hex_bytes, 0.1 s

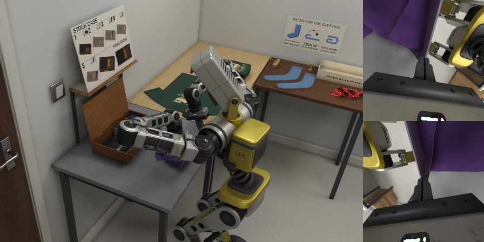R 165 1101 1597, 31 94 -14, -86 34 39, 2. L 69 1102 1385, 31 94 -13, 86 -34 -39, 2. Base. Camera 1199, 3 55 84, 100 -6 0

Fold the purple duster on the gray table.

8008187E17E8807800FFF8017E87E181C7F67FAFFF800800800
